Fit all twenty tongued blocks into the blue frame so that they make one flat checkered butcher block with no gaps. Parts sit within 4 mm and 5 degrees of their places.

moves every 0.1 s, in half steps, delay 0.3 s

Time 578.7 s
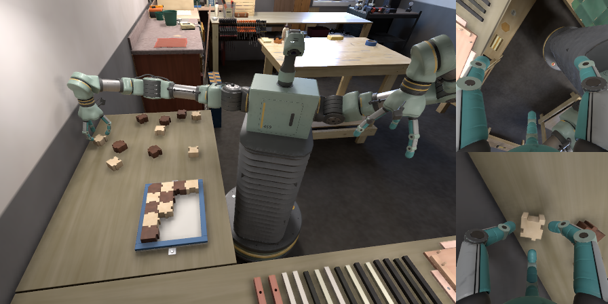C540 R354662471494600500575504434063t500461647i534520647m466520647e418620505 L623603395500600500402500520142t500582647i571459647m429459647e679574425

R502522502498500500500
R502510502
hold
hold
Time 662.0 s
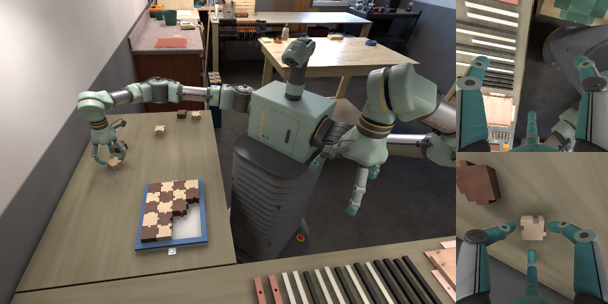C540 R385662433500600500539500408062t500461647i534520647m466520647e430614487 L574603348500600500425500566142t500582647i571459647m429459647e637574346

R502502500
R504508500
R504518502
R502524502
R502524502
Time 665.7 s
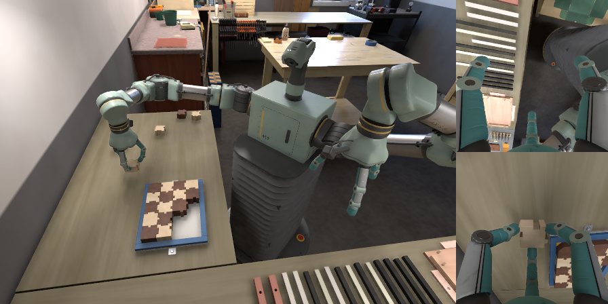C540 R414654414499600500592501461046t500469647i528517647m475515646e430609482 L574603348500600500425500566142t500582647i571459647m429459647e637574346

R623496426500406500500
R623496426500406500500
R621496428500406500500
R621498428500408500500
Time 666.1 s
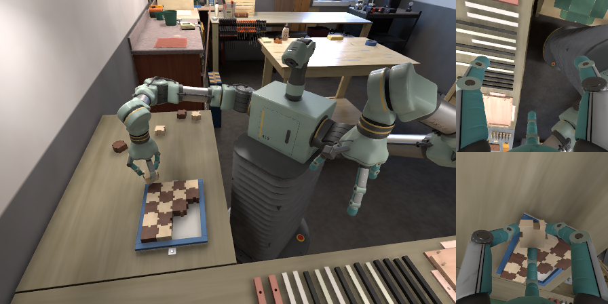C540 R432654403499600500600501509046t500469647i528517647m475515646e432607471 L574603348500600500425500566142t500582647i571459647m429459647e637574346

R617500430502410500500
R609504435502416500500
R588512448500432500500
R563516464500452500500
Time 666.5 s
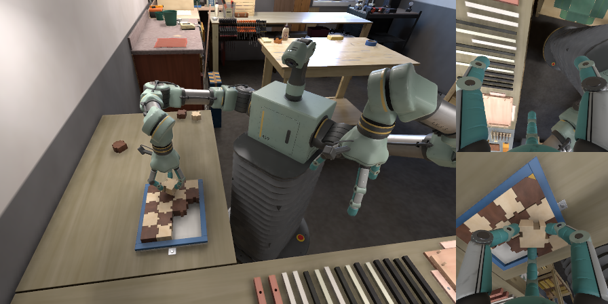C540 R456654389498600500575501566046t500469647i528517647m475515646e437604456 L574603348500600500425500566142t500582647i571459647m429459647e637574346

R535516480498472500500
R515510493
R504504500
hold
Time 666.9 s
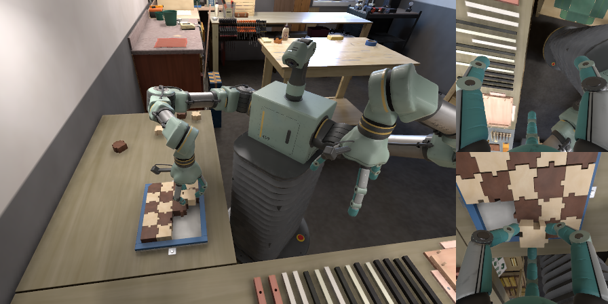C540 R472656378498600501541500591046t500469647i528517647m475515646e444603442 L574603348500600500425500566142t500582647i571459647m429459647e637574346

hold
Ri486487493
hold
hold
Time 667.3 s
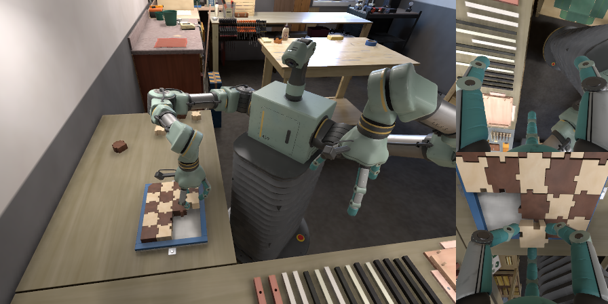C540 R474657377498600500536501593046t500469647i528517647m475515646e444604440 L574603348500600500425500566142t500582647i571459647m429459647e637574346

R498498506
hold
hold
hold
hold
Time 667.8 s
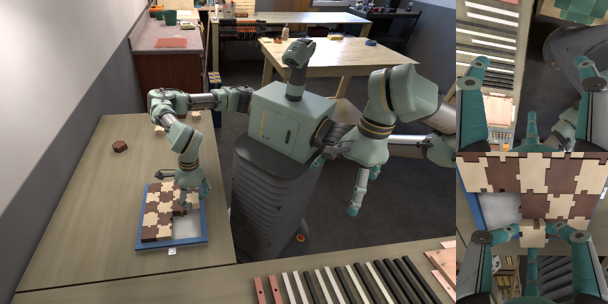C540 R474657377498600500536501593046t500468647i528516647m476515646e444604441 L574603348500600500425500566142t500582647i571459647m429459647e637574346

R502498502500502500500i485488494m511493496
R502500502502504500500
hold
hold
hold
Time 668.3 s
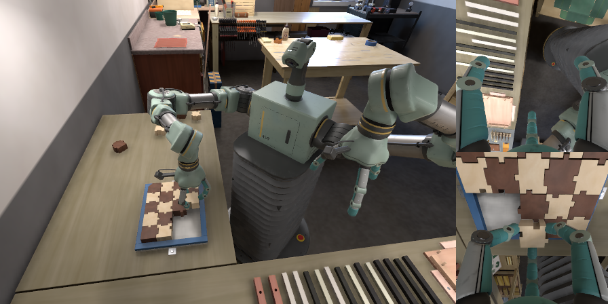C540 R474657377498600500536501593046t500468647i528516647m476515646e444604441 L574603348500600500425500566142t500582647i571459647m429459647e637574346

R502500504
R502502504498500500500
R502504504
R502504504
R500504504
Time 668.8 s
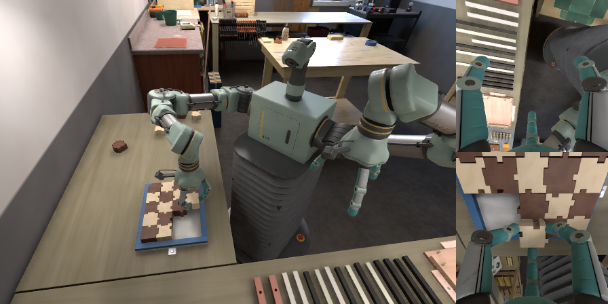C540 R474658377498600501537500593046t500468647i528516647m476515646e444604440 L574603348500600500425500566142t500582647i571459647m429459647e637574346

R500506504
Rt501513495i485489494m510493496
hold
hold
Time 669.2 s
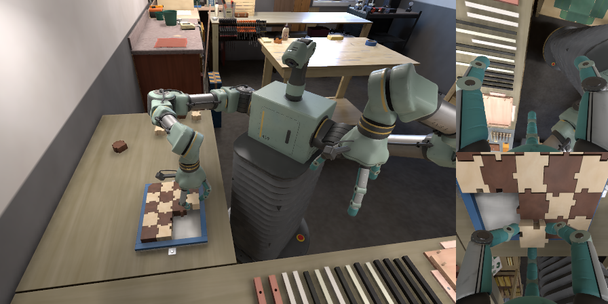C540 R474659378498600500537501593046t500468647i528516647m476515646e444605440 L574603348500600500425500566142t500582647i571459647m429459647e637574346

hold
R500504502
R498510504
R498518504
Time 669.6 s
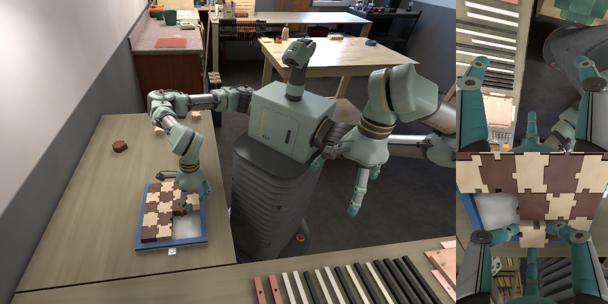C540 R474659378498600500537501593046t500468646i528516647m475514646e444605441 L574603348500600500425500566142t500582647i571459647m429459647e637574346

R498524504
R498524504
R498520504
R500514504
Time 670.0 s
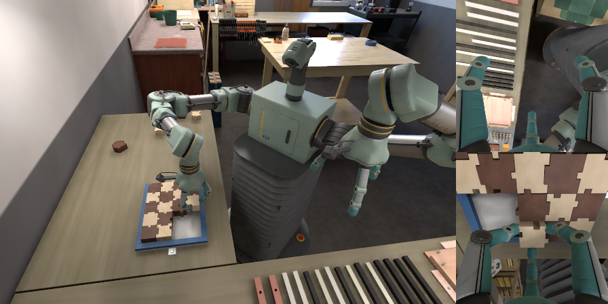C540 R474661378498600500537501593046t500468646i528516647m475514646e444606441 L574603348500600500425500566142t500582647i571459647m429459647e637574346

R500514502
hold
hold
R498506502t500507498i492494498m505497498
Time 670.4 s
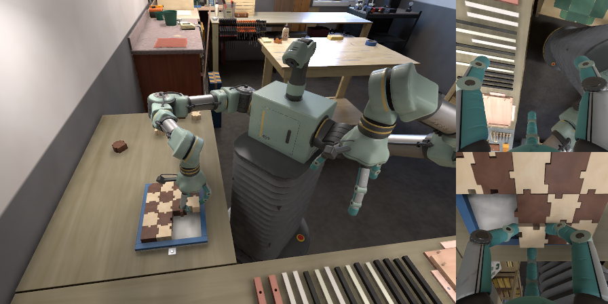C540 R474663378497600500537501593046t500468646i528516646m475514646e443608440 L574603348500600500425500566142t500582647i571459647m429459647e637574346

R498500502t500499500i500499500m500499500
R498498502t500498500i501500500m499501500
R498496502t500498500i503501500m498501500
R500490502498500498500t500497500i504502500m497502500
R500482502t500495500i506503501m493504500
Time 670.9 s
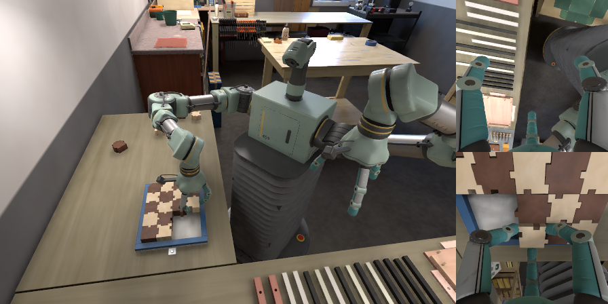C540 R474663378497600501537500593047t500467646i528517646m474514646e444608440 L574603348500600500425500566142t500582647i571459647m429459647e637574346

R502476502498500496500t500496500m494504500
R506474500t500498500i502501501
R517480493
R527486486
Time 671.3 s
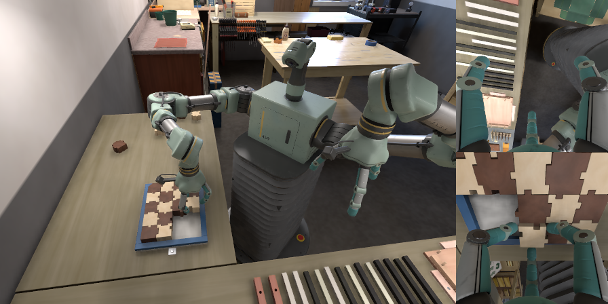C540 R474662377498600500537500593056t500463647i532519646m470516647e444607440 L574603348500600500425500566142t500582647i571459647m429459647e637574346

R531494484
R525498486
R515504493
R506508498
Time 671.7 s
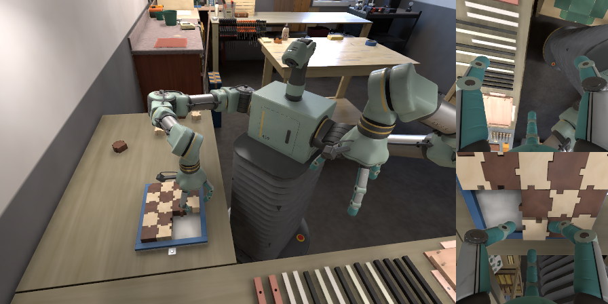C540 R476659376500600500537500593062t500461647i534520647m466519647e445605439 L574603348500600500425500566142t500582647i571459647m429459647e637574346

R502514504
R500518506e498520496
R498522506e496526498
R498528506
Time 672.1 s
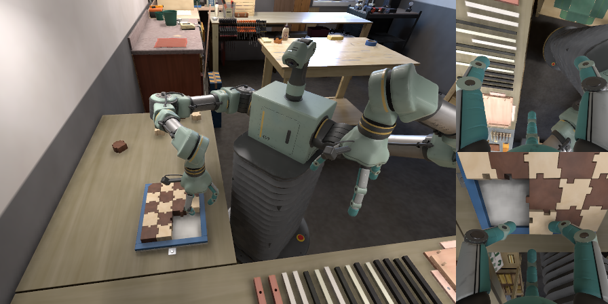C540 R479659374500600500537500593062t500461647i534520647m466519647e447606436 L574603348500600500425500566142t500582647i571459647m429459647e637574346

R498526504
R498522504
hold
R500520502
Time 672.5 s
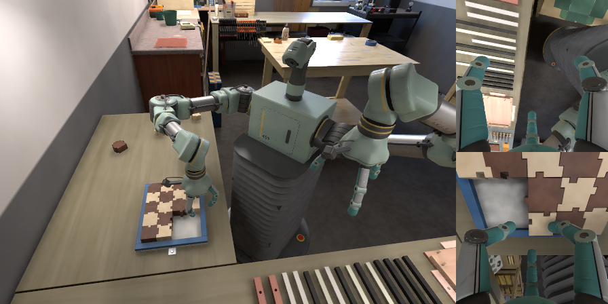C540 R479662374500600500537500593062t500461647i533519646m466519647e446609436 L574603348500600500425500566142t500582647i571459647m429459647e637574346

Ri502501503
R500518502i502501504
Ri502501504
Ri503502505
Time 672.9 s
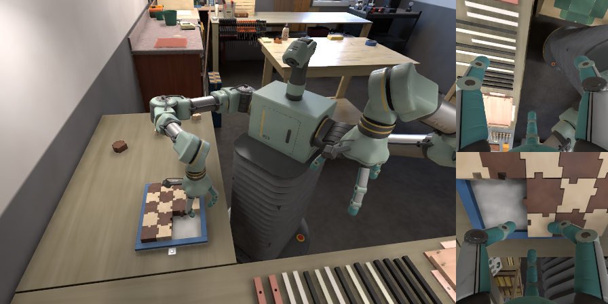C540 R479663375498600501537500593061t500461647i533519644m466519647e446609436 L574603348500600500425500566142t500582647i571459647m429459647e637574346

R500510502
R500498502
R498484506i504502504
R493470510
